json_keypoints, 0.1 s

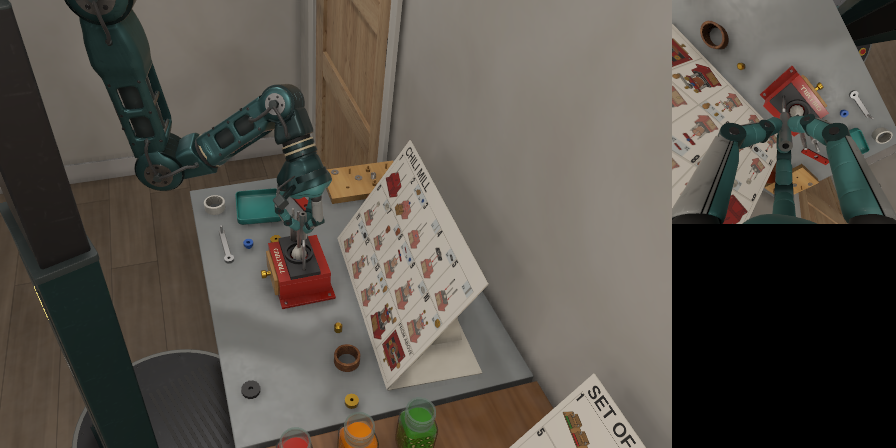R 297 -222 202, -1 -1 -100, 0 100 -1, 8, tips 0 -11 152, 12 7 152, -10 6 152. Base. Camera -202 -985 1025, 45 59 -67, 81 -58 3
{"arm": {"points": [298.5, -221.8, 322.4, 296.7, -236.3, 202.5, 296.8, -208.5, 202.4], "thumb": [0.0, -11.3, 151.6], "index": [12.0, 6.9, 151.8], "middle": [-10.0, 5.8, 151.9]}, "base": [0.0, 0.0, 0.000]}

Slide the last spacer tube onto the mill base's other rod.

{"arm": {"points": [299.3, -221.3, 319.3, 296.6, -232.5, 199.5, 296.7, -212.5, 199.3], "thumb": [1.0, 0.5, 145.0], "index": [0.0, -6.1, 142.9], "middle": [0.4, -1.5, 145.5]}, "base": [0.1, 0.0, 0.000]}
